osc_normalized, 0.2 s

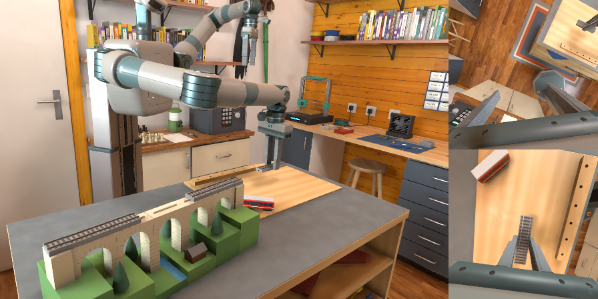R 634 -57 84, 1 0 -100, -85 53 -1, 31. L 387 401 435, 0 0 -100, 0 -100 0, 128. Base. Camera 835 -1153 470, -32 90 -29, 94 35 4

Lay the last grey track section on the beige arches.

[-0.052, -0.250, 0.155, -0.008, -0.010, 0.017, 1.00, -0.001, -0.002, 0.001, 0.000, 0.000, 0.000, -1.00, 0.000, 0.000, 0.000]
